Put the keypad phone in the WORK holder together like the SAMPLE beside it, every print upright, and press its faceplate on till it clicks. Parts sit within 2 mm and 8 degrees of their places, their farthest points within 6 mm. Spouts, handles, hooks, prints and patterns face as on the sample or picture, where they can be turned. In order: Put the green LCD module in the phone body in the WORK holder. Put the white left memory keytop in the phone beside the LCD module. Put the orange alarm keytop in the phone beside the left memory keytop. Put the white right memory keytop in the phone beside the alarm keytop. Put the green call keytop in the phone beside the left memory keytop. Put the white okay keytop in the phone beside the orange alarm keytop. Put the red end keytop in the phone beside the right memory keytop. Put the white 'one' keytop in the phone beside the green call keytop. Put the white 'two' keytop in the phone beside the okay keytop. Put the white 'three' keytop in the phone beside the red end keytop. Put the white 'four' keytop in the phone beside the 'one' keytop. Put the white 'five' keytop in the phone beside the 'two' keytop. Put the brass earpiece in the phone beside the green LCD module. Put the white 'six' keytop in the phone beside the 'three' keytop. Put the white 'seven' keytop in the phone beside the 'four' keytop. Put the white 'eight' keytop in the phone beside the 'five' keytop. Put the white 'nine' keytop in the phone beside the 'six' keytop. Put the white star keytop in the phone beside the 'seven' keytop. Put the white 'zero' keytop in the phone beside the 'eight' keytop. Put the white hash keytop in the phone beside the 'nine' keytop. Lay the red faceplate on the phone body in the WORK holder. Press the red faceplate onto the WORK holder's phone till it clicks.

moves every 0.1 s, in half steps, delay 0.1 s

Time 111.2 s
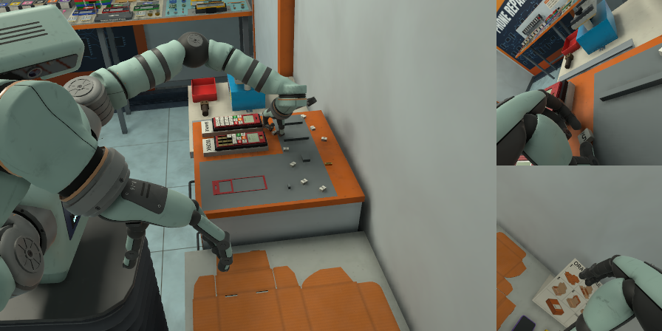C537 R478590330500600500600500502081t513490603i518589604m503590605e406591296 L513686537504600503565500424009t515477590i515445592m506464562e460612527

Li500506499
Lt500499500i500506500
Lt500499500
Lt500501499i500501499
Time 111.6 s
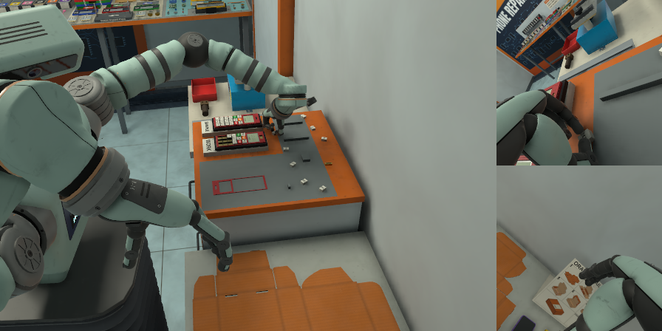C537 R478590330500600500600500502081t513490603i518589604m503590605e406591296 L513686538504600503565500424002t515473591i515452592m506464562e460612527

Lt500500499i500501498m500500498
L498498501t501496498i501503498m500500497
L496494501
L491484498500494500500m500500498
